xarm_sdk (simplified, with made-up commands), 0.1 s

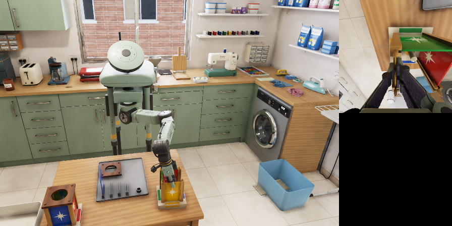R 832 253 903, 0 24 -97, -100 -1 0, 2. Base. Camera 1821 122 1803, -90 10 -43, 10 99 2
arm.set_servo_cartesian([831.9, 253.0, 902.9, -179.9, 13.9, -89.5])
arm.set_gripper_position(14)
base.move(0.0, 0.0, 0.0)

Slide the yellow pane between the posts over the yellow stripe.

arm.set_servo_cartesian([831.9, 253.0, 902.9, -179.9, 13.9, -89.6])
arm.set_gripper_position(106)
base.move(-0.1, 0.2, 0.0)
